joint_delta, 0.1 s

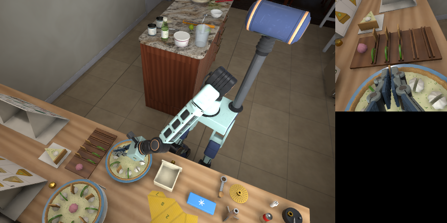R joints -26 36 -34 108 118 -32 119, 591 -213 92, 33 -73 -60, -91 -41 0, 3. Torso joints 301. Base. Camera 806 234 979, -51 -35 -78, -60 80 3

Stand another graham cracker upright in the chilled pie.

R498510497502493508514497 B500500500
